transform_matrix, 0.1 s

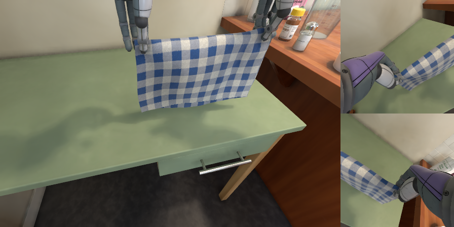R 595 -167 1023, -8 -3 -100, 94 32 -9, 0, tips 16 44 122, 20 59 125, 4 57 125, -12 53 122. L 506 92 1024, -9 -2 -100, -95 -30 9, 2, tips 16 -42 123, 21 -58 125, 4 -58 125, -12 -54 122. Base. Head 6 46. Camera 208 8 1147, 69 7 -72, 10 -100 0
right matrix: -0.325 0.942 -0.082 0.595 0.946 0.324 -0.034 -0.167 -0.006 -0.089 -0.996 1.023; gripper: 0.000; thumb: 0.016 0.044 0.122; index: 0.020 0.059 0.125; middle: 0.004 0.057 0.125; ring: -0.012 0.053 0.122
left matrix: 0.298 -0.951 -0.085 0.506 -0.955 -0.297 -0.020 0.092 -0.007 0.087 -0.996 1.024; gripper: 0.002; thumb: 0.016 -0.042 0.123; index: 0.021 -0.058 0.125; middle: 0.004 -0.058 0.125; ring: -0.012 -0.054 0.122
base: 0.000 0.000 0.000
head: 0.100 0.800

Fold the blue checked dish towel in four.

right matrix: -0.325 0.941 -0.093 0.575 0.946 0.324 -0.035 -0.170 -0.002 -0.099 -0.995 1.023; thumb: 0.018 0.061 0.114; index: 0.020 0.044 0.119; middle: 0.005 0.050 0.122; ring: -0.012 0.052 0.122
left matrix: 0.297 -0.950 -0.098 0.486 -0.955 -0.296 -0.022 0.089 -0.008 0.100 -0.995 1.024; gripper: 0.000; thumb: 0.018 -0.061 0.114; index: 0.020 -0.044 0.120; middle: 0.004 -0.052 0.123
head: 0.097 0.800
